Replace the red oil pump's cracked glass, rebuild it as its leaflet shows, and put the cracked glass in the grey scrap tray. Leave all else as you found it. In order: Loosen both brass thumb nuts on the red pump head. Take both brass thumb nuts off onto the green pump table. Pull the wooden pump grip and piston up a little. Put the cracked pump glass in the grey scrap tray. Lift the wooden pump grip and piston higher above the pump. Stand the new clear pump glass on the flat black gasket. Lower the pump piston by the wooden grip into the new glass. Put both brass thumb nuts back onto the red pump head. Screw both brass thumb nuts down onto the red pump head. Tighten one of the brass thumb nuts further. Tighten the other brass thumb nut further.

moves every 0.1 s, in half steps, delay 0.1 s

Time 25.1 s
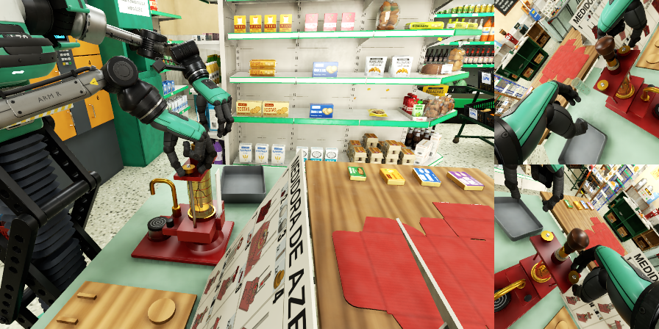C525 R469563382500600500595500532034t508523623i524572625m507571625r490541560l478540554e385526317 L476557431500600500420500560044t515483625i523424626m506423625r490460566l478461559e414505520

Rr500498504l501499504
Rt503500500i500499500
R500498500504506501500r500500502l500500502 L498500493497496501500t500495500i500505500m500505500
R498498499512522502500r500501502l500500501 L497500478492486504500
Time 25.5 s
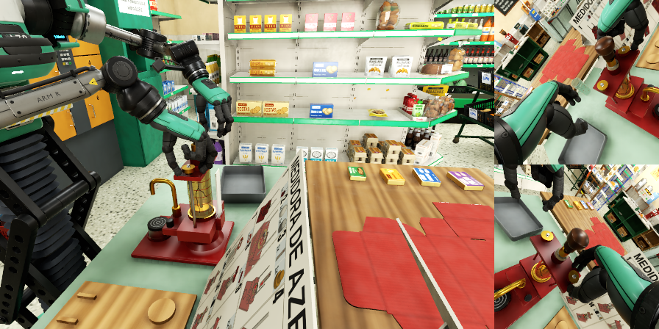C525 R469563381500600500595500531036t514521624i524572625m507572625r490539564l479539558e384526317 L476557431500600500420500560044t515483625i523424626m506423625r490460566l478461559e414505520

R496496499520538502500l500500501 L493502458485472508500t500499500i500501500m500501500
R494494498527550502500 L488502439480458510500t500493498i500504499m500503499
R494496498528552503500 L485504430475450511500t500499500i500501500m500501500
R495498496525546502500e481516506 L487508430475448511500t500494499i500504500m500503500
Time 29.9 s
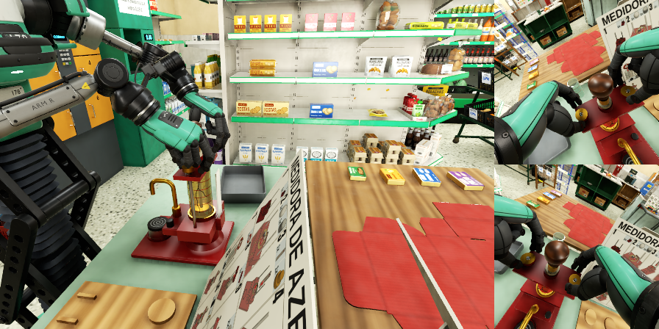C525 R470561382504597526599500484031t518522625i524568626m506568625r490540566l478539560e380533320 L474562410495597475401499517032t511479625i524432625m507432626r490460566l479461560e419516506

Rt495504499 Lt505494499
R501500485t496505499e496492488 L501500490t505493499
R496500461t496506498e484486472 L497498470
R488500454 L488498465t505492499
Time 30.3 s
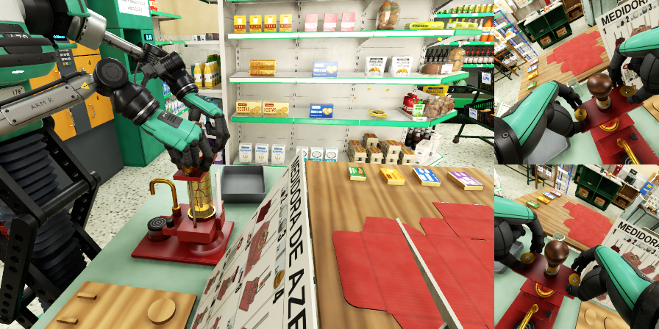C525 R470561381504597525599500484032t516522625i524568626m506568625r490540566l478539560e378532318 L474562410495597475401499517032t513479625i524432625m507432626r490460566l479461560e419517505

R474502470t497507498 L475500479t504491498
R472500514t501500500 L473500518t500498500
R489498566t502498501 L489498566t498502501
R511498582 L514498580t497504501
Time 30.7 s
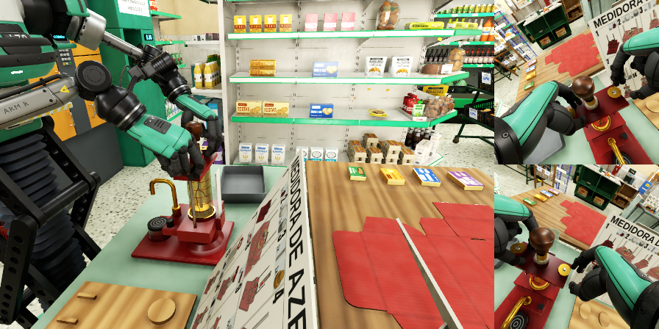C525 R466562377504597525599500483026t513528623i523569626m506568625r490540566l478539560e376532317 L470562408496597475401500517026t517471624i524432625m507428627r490460566l479461560e417517508

R527500557 L531502552e493480527
R527500501 L530500497
R510500436 L510498436
R487498418 L484498419
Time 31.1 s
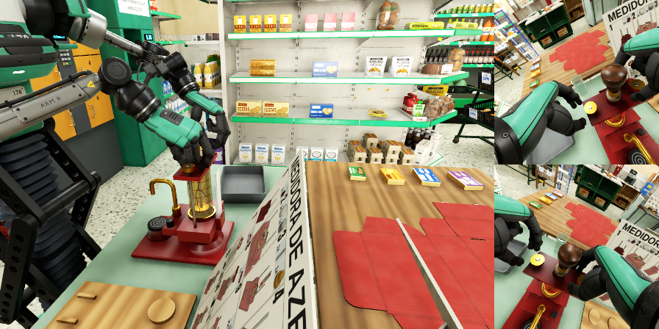C525 R470561385504597525599500484028t515526624i524568626m506569625r490540566l478539560e380533320 L475562415495596474401499517028t515475625i524432625m507432626r490460566l479461560e419516507

R468498445 L464498448
R469500505 L470500503t506495500
R489500566e520512530 L490500564t502498500
R515498583e541512547 L515500583t500499500
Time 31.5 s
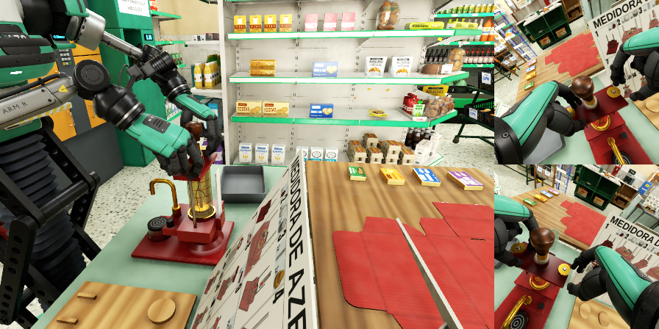C525 R465562377504597525599500483029t515525624i523569626m506568625r490540566l478539560e376533317 L469562407496597475401500517030t515475625i524432625m507428627r490460566l479461560e417517508

R531498561 L532502557t499500500
R527500502 L529500501
R508500437 L508496437
R486500415 L483498417e529518442
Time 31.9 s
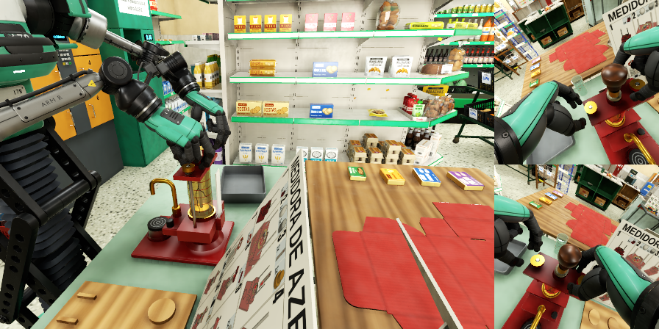C525 R471561385504597525599500484028t515525624i524568626m506569625r490540566l478539560e380532320 L475562415495596474401499517028t515475625i524432625m507432626r490460566l479461560e418516507

R468500443 L465500446e513510473
R472500503 L472500503t505496500
R491498566 L491500566t501499500
R514498585 L516498585
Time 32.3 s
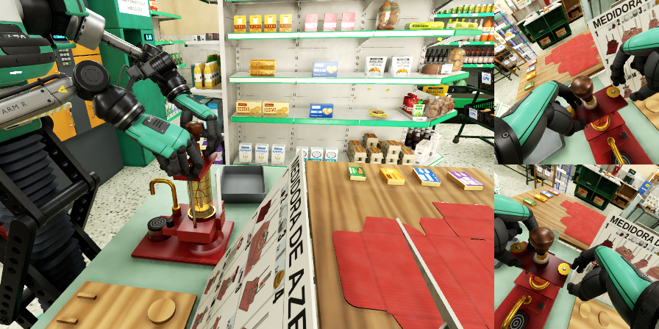C525 R465562377504597525599500483029t515525624i523569626m506568625r490540566l478539560e376533317 L469562407496597475401500517030t515475625i524432625m507428627r490460566l479461560e418516508

R529498560 L532502557
R527498502 L528500499
R509498435e483480463 L509498435
R486500415 L485498417
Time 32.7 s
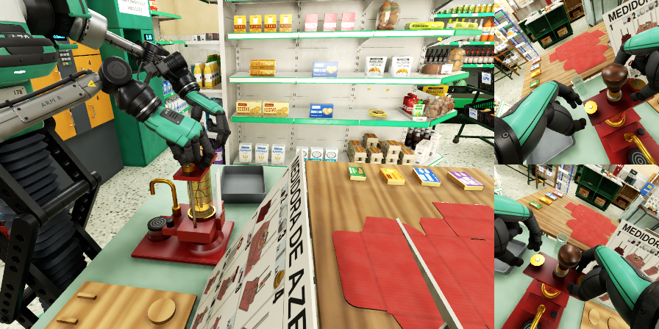C525 R470561385504597525599501484028t515525624i524568626m506569625r490540566l478539560e380533320 L475562415495596474401499517028t515475625i524432625m507432626r490460566l479461560e418516507

R468500443 L465498446
R471500505 L469500505t505495499
R490500568 L491500566t501498500e475480557
R514498585 L516500585e474472559
